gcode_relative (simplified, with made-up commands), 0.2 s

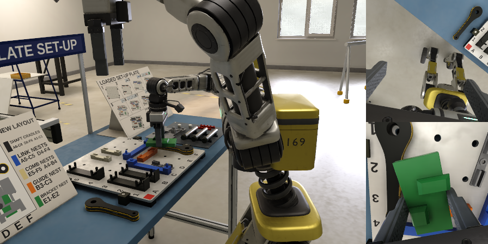R 328 -302 946, 0 0 -100, 5 100 0, 53. L 334 226 1313, 0 0 -100, 0 -100 0, 110. Base. Camera 150 864 1403, 7 -95 -31, -100 -6 -4

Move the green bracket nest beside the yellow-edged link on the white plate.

T1 G91 G1 X-23.0 Y13.6 Z-12.0 A0.1 B-0.1 C-11.6 S44.1
